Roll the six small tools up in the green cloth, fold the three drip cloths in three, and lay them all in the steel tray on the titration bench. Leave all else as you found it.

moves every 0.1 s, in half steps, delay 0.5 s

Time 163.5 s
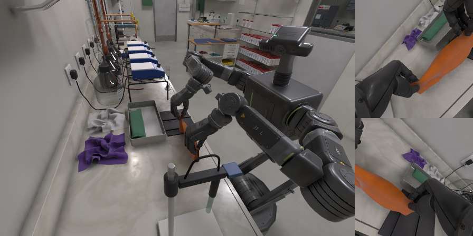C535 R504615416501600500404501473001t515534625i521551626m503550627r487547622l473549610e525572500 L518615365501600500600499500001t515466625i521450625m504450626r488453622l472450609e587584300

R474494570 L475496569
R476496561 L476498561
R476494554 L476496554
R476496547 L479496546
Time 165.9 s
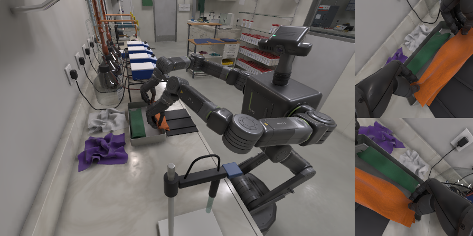C535 R462621457505600501404505474001t515534625i521551626m503550627r487547622l473549610e534583524 L477621407505600500600495498001t515466625i521450626m504450626r488453622l472450609e551583346

R495518497501500498500 L493518495501500498500
R495514497 L495514497
R497510498 L500510497
R501506498 L501506498
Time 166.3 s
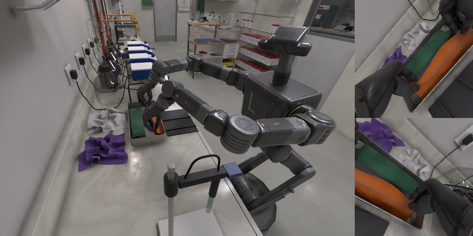C535 R459625456506600502404506474001t515534625i521551626m503550627r487547622l473549610e532584521 L474625406506600500600494498001t515466625i521450626m504450626r488453622l472450609e550586348

R503502500
hold
R503498500 L504500498
hold
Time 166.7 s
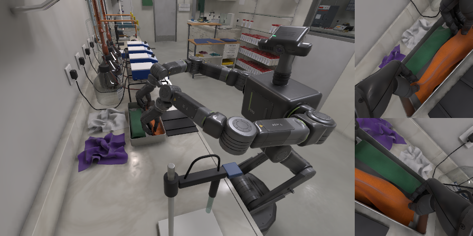C535 R457630456507600502404507474001t515534625i521551626m503550627r487547622l473549610e531586520 L472629406507600500600493499001t515466625i521450625m504450626r488453622l472450609e550588349

hold
hold
R502496497 L503498495
R503496495
L503498495
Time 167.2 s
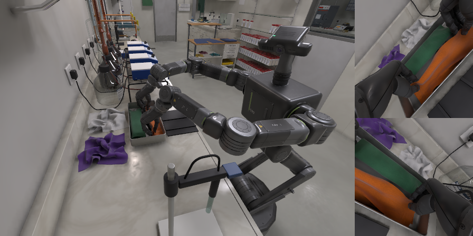C535 R457630456507600502404507474001t515534625i521551626m503550627r487547622l473549610e531586520 L472630406507600500600493499001t515466625i521450625m504450626r488453622l472450609e550589349

hold
hold
hold
R498498499 L497500498
R497498498499500502500 L493500495499500502500
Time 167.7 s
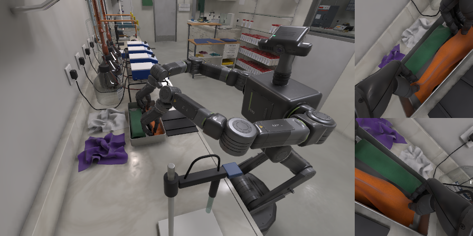C535 R457630455507600502404507474001t515534625i521551626m503550627r487547622l473549610e530586519 L472630405507600500600493499001t515466625i521450625m504450626r488453622l472450609e550589349

R495498497 L492500494500500503500
R495498497m501494497 L493500495500500503500
R500498497500500503500t501513496i499495498m501497497r500502500l499503500 Lt501489496i500504498m500502498r500497500l500498501
Rt501507498i500501499m501503498r500507500l500503499 L501498498t500494498i500498499m500497499r500493500l500494501
Rt500503499i500505500m501506499r500511501l500510500 Lt500497499i500491501m500494499r500490500l500493500
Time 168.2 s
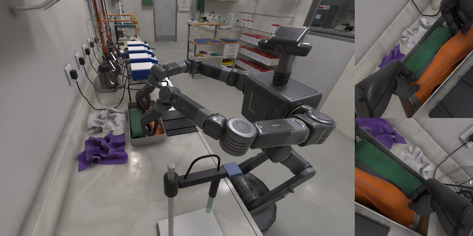C535 R457630455507600502404507474001t515534625i521551626m503550627r487547622l473549610e530586519 L471630405507600500600493499001t515466625i521450626m504450626r488453622l472450609e550589349

Ri500505499m501506499r500508500l500509500 Lt500498500i500494500m500494500l499493500
Li500496500l500495500
Rt500500499i500503500m500503500r500502499l500503500 Lt500502500i500497499m500496500r500496500l501495500
Rt500498500i500503500m500503500r500503500l500503500 Li500498500
